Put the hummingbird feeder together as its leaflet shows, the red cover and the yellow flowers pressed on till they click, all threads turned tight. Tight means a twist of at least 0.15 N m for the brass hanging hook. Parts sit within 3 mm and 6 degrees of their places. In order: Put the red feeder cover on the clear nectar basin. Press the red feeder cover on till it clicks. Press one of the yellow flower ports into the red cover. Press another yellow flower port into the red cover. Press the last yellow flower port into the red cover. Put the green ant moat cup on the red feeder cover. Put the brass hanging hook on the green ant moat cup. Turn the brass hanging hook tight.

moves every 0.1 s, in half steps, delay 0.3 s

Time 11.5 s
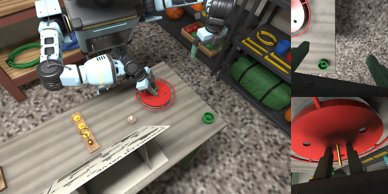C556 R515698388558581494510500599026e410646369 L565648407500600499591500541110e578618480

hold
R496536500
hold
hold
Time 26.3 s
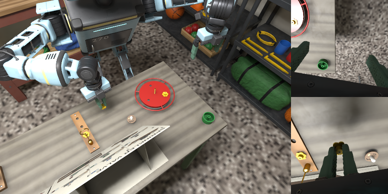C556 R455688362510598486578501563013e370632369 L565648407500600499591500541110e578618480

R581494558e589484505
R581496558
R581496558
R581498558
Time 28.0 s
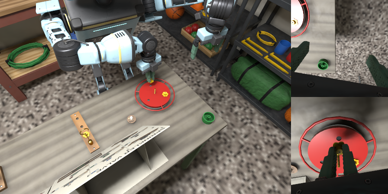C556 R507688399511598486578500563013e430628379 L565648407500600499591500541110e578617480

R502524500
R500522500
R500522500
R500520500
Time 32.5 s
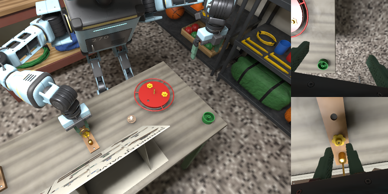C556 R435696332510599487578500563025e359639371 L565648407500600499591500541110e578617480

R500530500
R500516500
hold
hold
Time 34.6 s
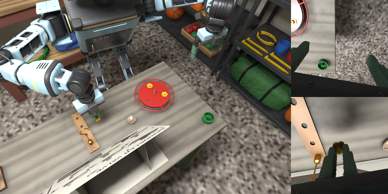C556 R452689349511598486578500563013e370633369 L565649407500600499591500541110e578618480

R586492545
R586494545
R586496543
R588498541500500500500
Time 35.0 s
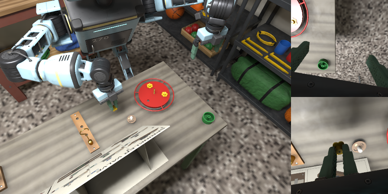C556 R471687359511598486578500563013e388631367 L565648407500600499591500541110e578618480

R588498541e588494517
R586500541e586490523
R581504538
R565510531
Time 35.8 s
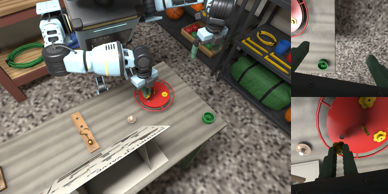C556 R503687375511598486578500563013e420630374 L565649407500600499591500541110e578618480

hold
R498510498
R498520496
R496524494
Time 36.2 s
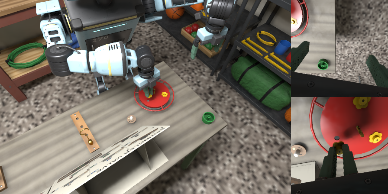C556 R505688376511598486578500563013e423631375 L565648407500600499591500541110e578618480

R496522494
R498520498
R500520500
R500520500
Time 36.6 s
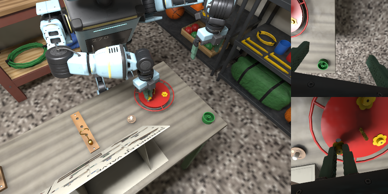C556 R504693375511598486578500563013e422633374 L565648407500600499591500541110e578618480

R500520500
R500522498
R502520498
R500522500
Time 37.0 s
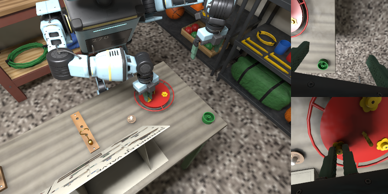C556 R504696375511598486578500563013e422635374 L565648407500600499591500541110e578618480

R500528500
R500528498
hold
hold
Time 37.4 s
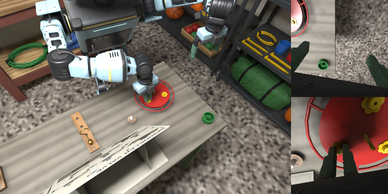C556 R504698375512598486578500563013e422636374 L565648407500600499591500541110e578618480

R500518498 L506516475498500500460
R500512498502500502513 L512534451496500498460e494504474
R500510498 L517548430494500496464e491508463
R498506498 L516554421490500495500e488512453
R498490498 L516560417490500495500
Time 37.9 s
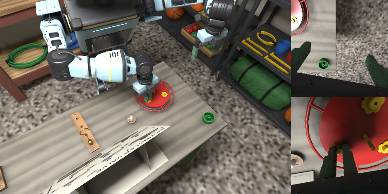C556 R504698376512598486578499563021e422636374 L566652403500600498591501541090e578618477

R496468498 L517560414490502495500
R492444495 L518560416488502495500
R479434492 L516562419488500495500
R463430485 L516564419488500495500
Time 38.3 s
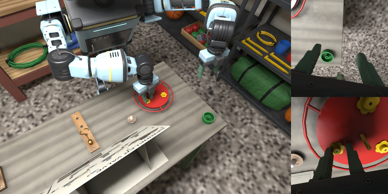C556 R504697375511598487578500563026e422636374 L569663387503600492591500541068e576621469

R448430478 L516566419490500495500
R440432475 L514570425490500495500
R436436473 L511572435488500495500
R434440471 L509564457490500495500
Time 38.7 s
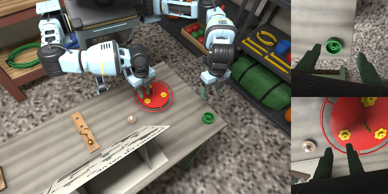C556 R496680372511598486578500562026e414627372 L574678367507598484591500541068e569630453

R436442473500498502500e438470499 L504550478494500496500e491522489
R436444473 L503528490496500498500e498508494
R438446473
R448458478 L500500500
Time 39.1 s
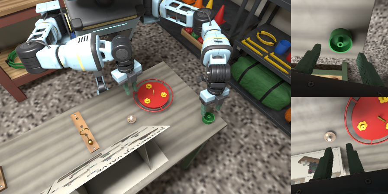C556 R482666365511598486578500563026e400621371 L576692357510597478591500541068e566637446

R463468483
R481484491500500500500
hold
R500500500
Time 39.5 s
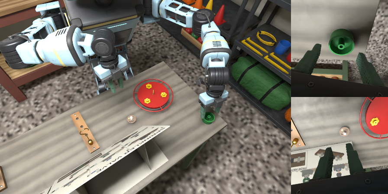C556 R471657360511598487578500563026e390618371 L576693356510597477591500541068e566637446

hold
L500502500
L502520500
L506540500
L504544500
L500538500
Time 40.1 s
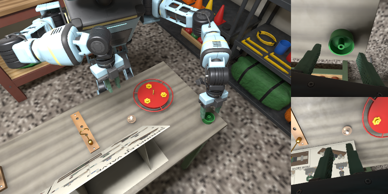C556 R470656360511598486578500563026e389617371 L576694356510597477591500541068e566638446

L500520500
L500506502
hold
L500500500500500500460
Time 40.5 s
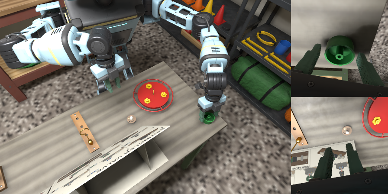C556 R470656360511598486578500563026e389617371 L576702356510597477591500541068e566641446

L500500500500500500460
L500500500500500500460
L500500500500500500460
L500500500500500500490
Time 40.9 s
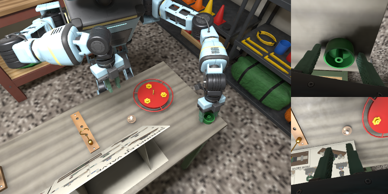C556 R470656360511598486578500563026e389617371 L577703356510597477591500541067e566642446

L500500500500500500490
L500500500500500500490
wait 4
L500486500
L496468500500502500500
L481450510500512500500
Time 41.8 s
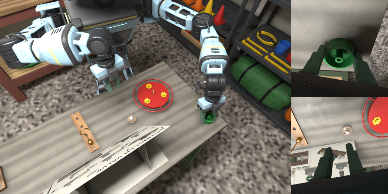C556 R470656360511598486578500563026e389617371 L576703356510597477591500541052e566642446

L459442519500522500500
L434448529500528500500
L413460539500532500500
L405472546500532502500
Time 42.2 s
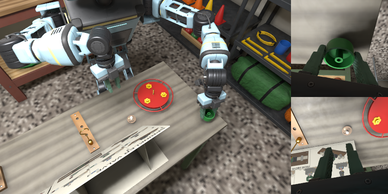C556 R470656360511598487578500563026e389617371 L572693358509597476595500533052e568637449

L403480548502532502500e512476525
L401486546502532502500
L399488546502532502500
L399490548500532500500
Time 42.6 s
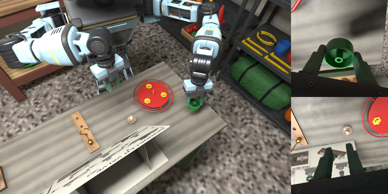C556 R470656360511598487578500563026e389617371 L552686368503596474600500509052e572631456

L401490548500532500500
L401492546502532502500
L405496544502532502500e489486489
L423500536500526502500
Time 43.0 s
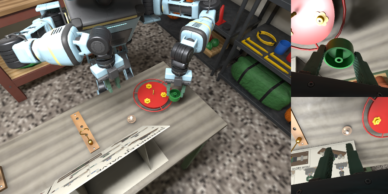C556 R470656360511598487578500563026e389617371 L530684378497596474599499484052e573629458

L444506526500518502500
L471506514500510500500
L490502505500504500500
hold
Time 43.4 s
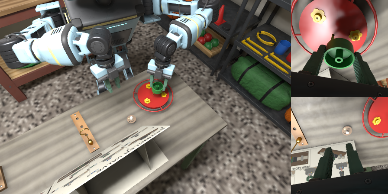C556 R470656360511598487578500563026e389617371 L514683385492597475594500467052e571627456

hold
L498500496
L496500494
L496508496
L498520498
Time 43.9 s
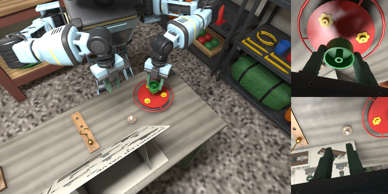C556 R470656360511598486578500563026e389617371 L511684386491597475593500464052e570627455

L500532500
L500540500
L500540500
L500534500
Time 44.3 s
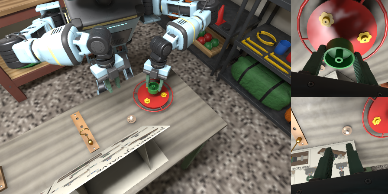C556 R470656360511598486578500563026e389617371 L511687385491597476593500464052e570629454

L500520502
hold
hold
hold
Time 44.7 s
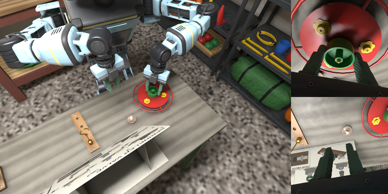C556 R470656360511598486578500563026e389617371 L511695385491597476593500464052e570633453

R491502487502516502503 L500500500500500500510
R480502473502530502500 L500498500
R475500468502534502500 L500486498
R475500468504536502500 L500470498
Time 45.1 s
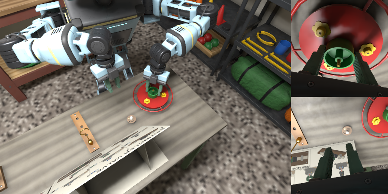C556 R469656359510599487581500559029e389617371 L511695386491597476593500464060e570633453

R475500468504536502500 L500456500e496472504
R475502468504534502500 L502448502
R475502468504534502500 L507440508
R477502468502536502500 L515438517
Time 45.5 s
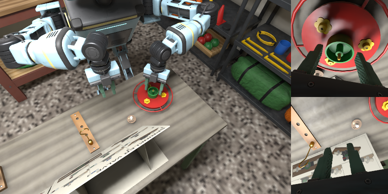C556 R464656352505599487594500535029e387617371 L511689386491597475593500464062e570630454

R478500470502536502500 L529438534
R478500470504534500500 L540440551
R478502470504534500500e494496502 L547448559
R478504470504534500500 L549454562e530486576
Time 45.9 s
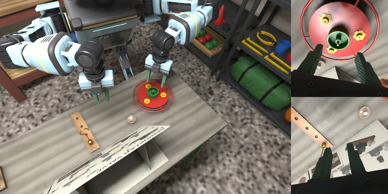C556 R459657346501599488599500512029e386618371 L513677388491596475593500464062e571625457

R478502470504534500500 L551458564
R478504470504536500500 L551460564
R478506470504536500500 L549464562
R478504470502534500500 L547468559e519524559
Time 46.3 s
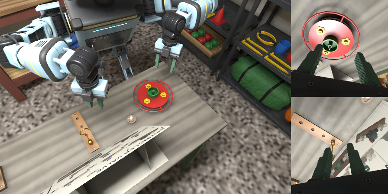C556 R453657338499600492598500482029e385617371 L525664404491596475593499464062e579622476

R478506470502534500500 L540474549502500500500
R480508470504534498500 L529482536
R480510470504534498500 L516490519
R480514470504536498500
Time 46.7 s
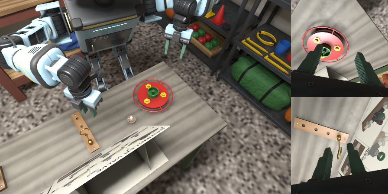C556 R448658331497600495590500457029e384619371 L535657417491596475593500464062e583626490

R482520473502536498500
R484524477502534498500
R489528483502534498500
R493530489502532498500
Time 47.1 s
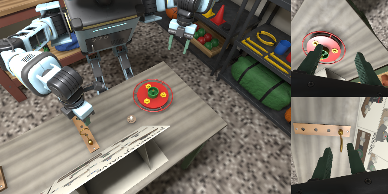C556 R444662325499600498575500434029e383621370 L537656419491597476593500464062e584627493

R496520496502518498500
hold
R500500500500500500500
hold
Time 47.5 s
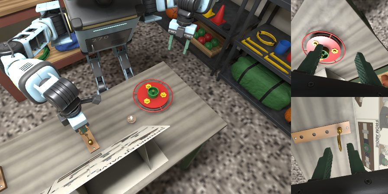C556 R442667322500600500560500420029e383623369 L537656419491597476593500464062e584627493

R500504500
R498520498
R496538496
R496552496
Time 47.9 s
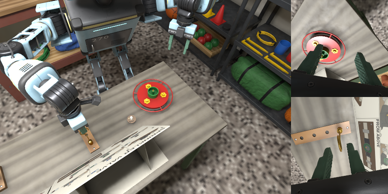C556 R442667322500600500559500419029e382624369 L537656419491597476593500464062e584627493

R498556498
R500550500
R500536500e496510498
R500520500
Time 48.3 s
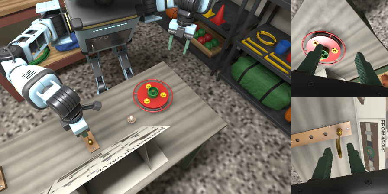C556 R441676322500600500559500419029e381627368 L537656419491597476593500464062e584627493

hold
hold
R500500500500500500471
hold
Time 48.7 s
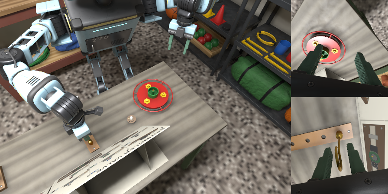C556 R441683322500600500559500420029e380630368 L537656419491597476593500464062e584627493

hold
hold
hold
hold
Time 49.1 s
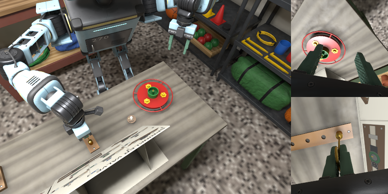C556 R441683322500600500559500420004e380630368 L537656419491597476593500464062e584627493

R500488500
R500476500
R500462500
R502452502500498500500
R513446513500486500500
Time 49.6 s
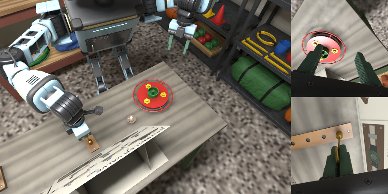C556 R441680322500600500559500420003e380629368 L537656419491597476593500464062e584627493

R526448526500472500500
R539458537500466500500
R550468546500464500500
R554478550500464500500
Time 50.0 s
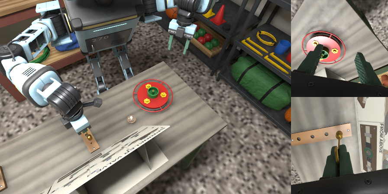C556 R443671324500600500565500424003e381626369 L537656419491597476593500464062e584627493

R556484550500464500500
R554488550500464500500e533482505
R554488552500464500500e533486505
R556490552500464500500e537492505
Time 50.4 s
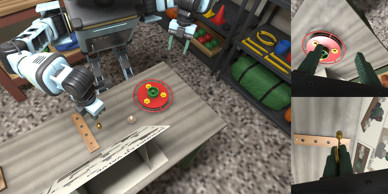C556 R456664335500600500585500448003e388622369 L537656419491597476593500464062e584627493

R556494552500464500500
R556492552500464500500
R556492552500464500500
R556494552500464498500
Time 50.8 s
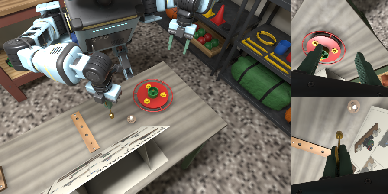C556 R468662346500600500596500473003e396619371 L537656419491597476593500464062e584627493

R556496552502464498500
R556496552500464500500
R556496552500464500500
R556496552500466500500
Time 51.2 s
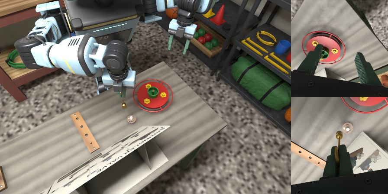C556 R481660358500600500600500501003e406619373 L537656419491597476593500464062e584627493

R556496550500466500500e552492522
R556496550500464500500
R556498552500464498500
R556502552500464498500 L500500500
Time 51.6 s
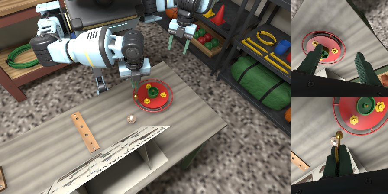C556 R493660369500600500596500528003e418618377 L537656419491597476593500464062e584627493

R554502550500466500500
R548506544500470500500
R537510535500474500500
R520508519500486498500
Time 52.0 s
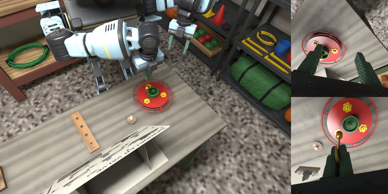C556 R504659379500600500586500550003e427618381 L537656419491597476593500464062e584627493

R506502506500496498500
hold
hold
R500514494
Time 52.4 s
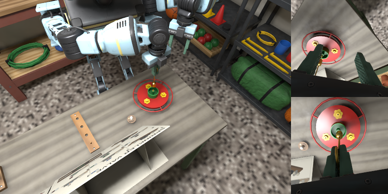C556 R511661386501600500578500563003e435620386 L537656419491597476593500464062e584627493

R499528490
R499526492
R500518496
R500514500
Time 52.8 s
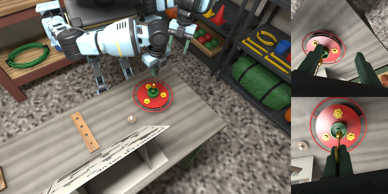C556 R511663385500600500578500563003e435620385 L537656419491597476593500464062e584626493

R500512500500506500500
R500510500500542502500
R500506500500582502500
R500502500500600500500e496486502
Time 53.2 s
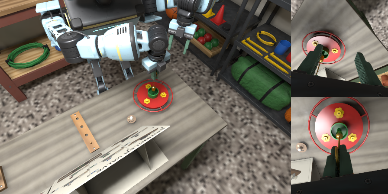C556 R511667384500600500579500561003e434623384 L537656419491597476593500464062e584627493

R500500500500602500500
R500500500500600500500
R502500500500600500500
R502500500500602500500
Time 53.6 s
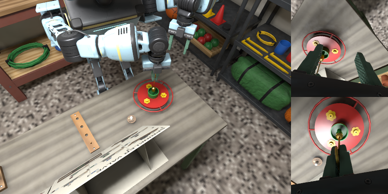C556 R510668384500600500600500506003e434622384 L537656419491597476593500464062e584627493

R500500500500602502500
R500500500500602502500e499482508
R500500500500602502500
R500500500500602502500
